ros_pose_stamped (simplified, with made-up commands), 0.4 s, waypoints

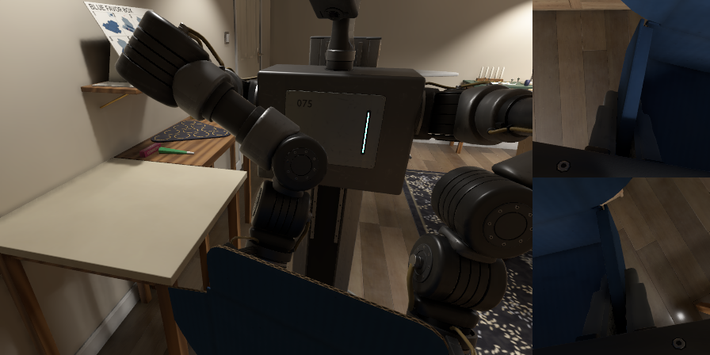R 562 -66 832, 55 -12 -82, -22 -97 0, 9. L 614 153 818, 47 -11 -88, -23 -97 0, 9. Base. Camera 833 48 1242, -87 -25 -43, -28 96 1
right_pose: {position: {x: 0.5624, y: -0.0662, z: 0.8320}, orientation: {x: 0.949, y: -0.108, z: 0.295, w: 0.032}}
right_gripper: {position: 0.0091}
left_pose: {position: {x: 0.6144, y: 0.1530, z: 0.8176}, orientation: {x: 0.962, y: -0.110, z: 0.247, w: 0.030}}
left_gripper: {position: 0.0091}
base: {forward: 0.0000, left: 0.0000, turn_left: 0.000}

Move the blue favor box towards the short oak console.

right_pose: {position: {x: 0.5613, y: -0.0670, z: 0.8327}, orientation: {x: 0.950, y: -0.106, z: 0.291, w: 0.029}}
right_gripper: {position: 0.0005}
left_pose: {position: {x: 0.6147, y: 0.1517, z: 0.8184}, orientation: {x: 0.961, y: -0.110, z: 0.251, w: 0.030}}
left_gripper: {position: 0.0000}
base: {forward: -0.0238, left: 0.0001, turn_left: -0.005}
